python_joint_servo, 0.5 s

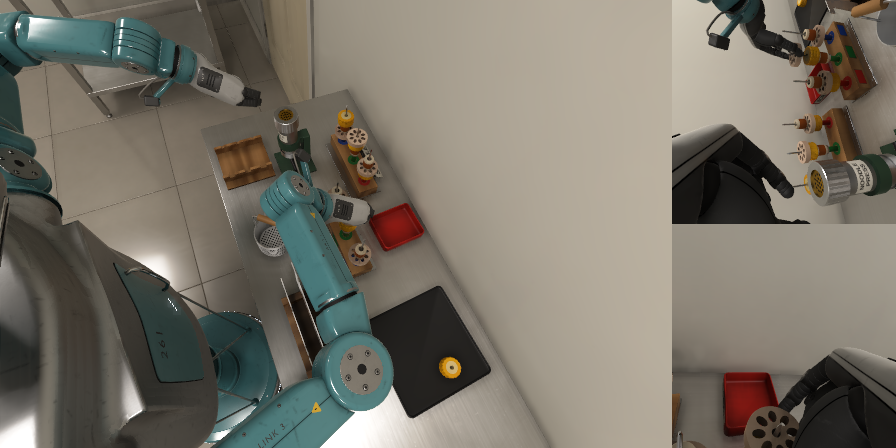R joints 83 3 -86 88 34 -101 131, 546 37 168, 27 26 -93, 71 -70 0, 30, tips 15 15 124, 15 77 125, 7 43 69. L joints 31 90 -19 131 68 -44 -24, 474 349 272, 58 32 -74, -50 87 -1, 14, tips 15 -26 125, 16 -67 126, 6 -44 74. Torso joints 323. Base. Camera 318 -204 822, 26 32 -91, 84 -53 5
right.servo_j([1.450, 0.045, -1.495, 1.535, 0.600, -1.762, 2.289])
right.gripper.move(0.030)
right.move_thumb(0.015, 0.015, 0.124)
right.move_index(0.015, 0.077, 0.125)
right.move_middle(0.007, 0.043, 0.069)
left.servo_j([0.539, 1.573, -0.338, 2.280, 1.189, -0.776, -0.415])
left.gripper.move(0.014)
left.move_thumb(0.015, -0.026, 0.125)
left.move_index(0.016, -0.067, 0.126)
left.move_middle(0.006, -0.044, 0.074)
torso.move(0.323)
base.move(0.000, 0.000, 0.000)

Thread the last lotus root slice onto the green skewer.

right.servo_j([1.420, 0.047, -1.536, 1.517, 0.576, -1.720, 2.315])
right.gripper.move(0.026)
right.move_thumb(0.016, 0.017, 0.124)
right.move_index(0.015, 0.074, 0.125)
right.move_middle(0.007, 0.043, 0.070)
left.servo_j([0.539, 1.573, -0.338, 2.280, 1.187, -0.776, -0.414])
